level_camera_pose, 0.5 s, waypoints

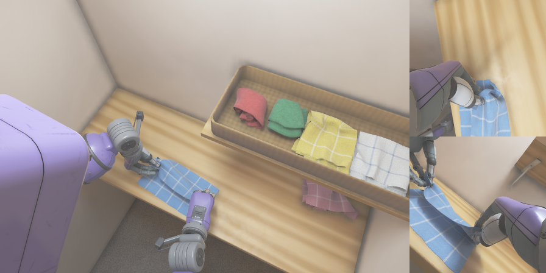R -53 900 284, 11 90 43, 21 -45 87, 0, tips 15 42 124, 21 55 125, 3 51 125, -13 48 122. L -207 897 403, 61 79 -6, 78 -62 -8, 0, tips 16 -40 125, 21 -50 126, 4 -48 125, -13 -47 122. Base. Camera 1748, -4 87 49, 100 5 0
R487725321511590543521455587000t500500500i500500500m500500500r500500500 L448724351561579494578438492000t500500500i500500500m500500500r500500500 B500500500

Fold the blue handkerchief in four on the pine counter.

R483731316510591539522460589000t501513495i499492497m501495497 L445730346558581494581442492000t501487496i499508497m500501499
